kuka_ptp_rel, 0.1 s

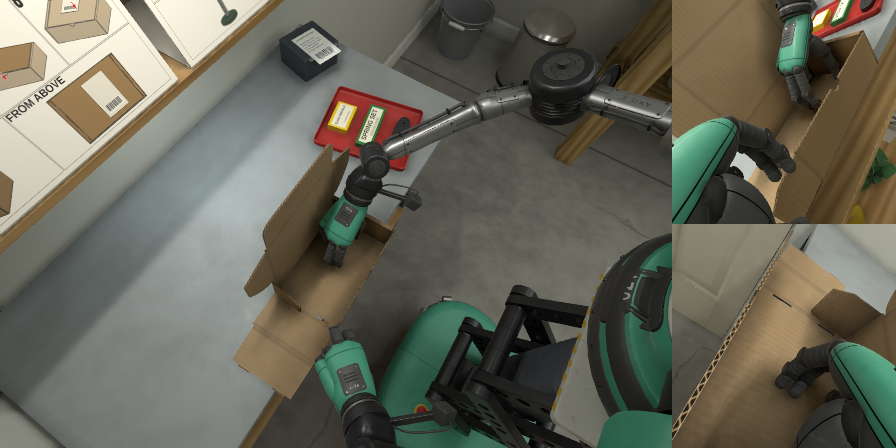R joints 75 22 -101 69 113 -44 -55, 484 17 17, -5 -1 -100, 4 100 -1, 59, tips 15 9 124, 24 83 125, 7 82 124, -10 41 67, -21 39 59. L joints -5 95 -30 133 27 -12 46, 359 220 97, 16 -16 -97, -78 59 -22, 39, tips 15 -20 124, 24 -74 126, 6 -75 125, -10 -40 66, -21 -39 60. Torso joints 314. Base. Camera 355 321 814, 20 -38 -90, -83 -55 5

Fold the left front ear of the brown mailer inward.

R: PTP_REL {A1 -0.26, A2 -0.35, A3 0.18, A4 -0.73, A5 0.18, A6 -0.20, A7 -0.44}
R: GRIP(60.2)
R: SET_ring({ring_x 0.0, ring_y -0.4, ring_z -0.9})
L: PTP_REL {A1 -0.87, A2 -0.35, A3 1.09, A4 -0.24, A5 1.71, A6 -0.18, A7 -1.76}
L: GRIP(39.6)
